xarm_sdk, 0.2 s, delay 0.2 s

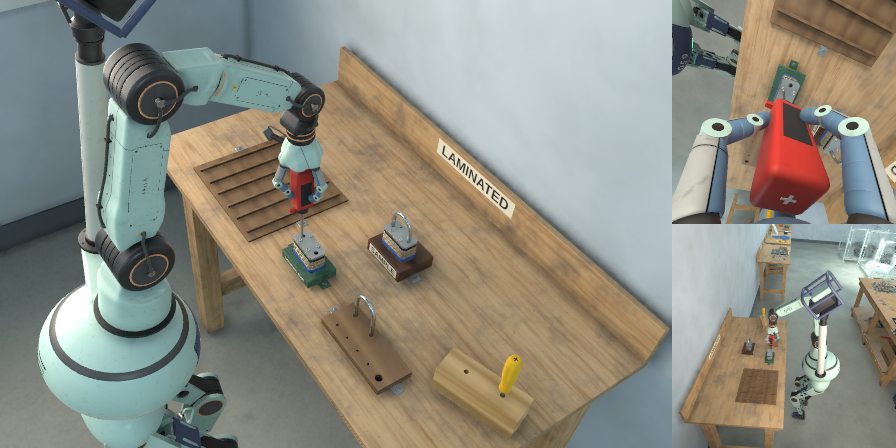R 342 106 234, 2 -1 -100, 100 7 2, 39, tips 0 -24 146, 27 14 145, -24 16 145. Base. Camera -16 -995 1317, 26 65 -71, 94 -33 5
arm.set_servo_cartesian([342.5, 106.0, 234.2, 178.7, 0.7, 93.9])
arm.set_gripper_position(235)
arm.move_thumb(0.0, -24.3, 145.6)
arm.move_index(26.7, 13.7, 145.5)
arm.move_middle(-24.2, 15.5, 145.2)
base.move(0.0, 0.0, 0.0)

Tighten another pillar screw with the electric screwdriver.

arm.set_servo_cartesian([340.2, 107.7, 233.2, 178.7, 0.6, 94.0])
arm.set_gripper_position(148)
arm.move_thumb(0.0, -1.1, 134.5)
arm.move_index(-16.1, -2.4, 117.5)
arm.move_middle(13.7, -2.6, 120.3)
base.move(0.1, 0.0, 0.0)
